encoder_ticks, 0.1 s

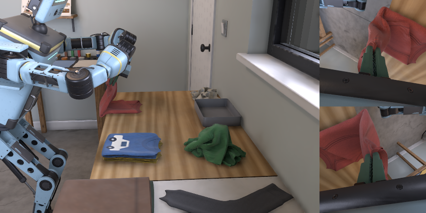R joints 110 29 -69 93 -68 96 -19, 466 -67 163, -37 37 -85, -92 -1 40, 3. L joints 117 30 -77 92 -62 91 -20, 465 64 168, -37 -37 -85, 92 -1 -40, 3. Torso joints 366. Base. Camera 621 -1550 602, 5 93 -36, 100 -5 0
3304,2376,1265,3101,1279,3142,1834,3,3375,2388,1172,3100,1340,3085,1816,3,366,0,0,2048

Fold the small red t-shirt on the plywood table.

3297,2338,1255,2995,1285,3170,1781,0,3360,2351,1165,2996,1351,3118,1763,1,366,0,0,2048
